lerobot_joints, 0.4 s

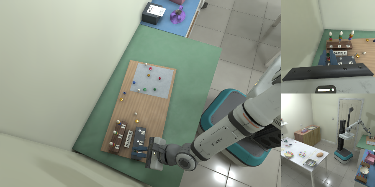R joints -75 57 84 -103 35 -47, 370 702 124, 69 46 -55, 55 -84 -1, 10. Torso joints 478. Camera 275 721 900, 30 -26 -92, -73 -68 -5
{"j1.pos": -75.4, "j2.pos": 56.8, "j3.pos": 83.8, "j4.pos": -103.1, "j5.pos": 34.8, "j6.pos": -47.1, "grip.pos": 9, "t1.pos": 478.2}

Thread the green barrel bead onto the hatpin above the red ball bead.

{"j1.pos": -75.5, "j2.pos": 58.5, "j3.pos": 83.3, "j4.pos": -104.6, "j5.pos": 35.1, "j6.pos": -45.2, "grip.pos": 26, "t1.pos": 478.3}
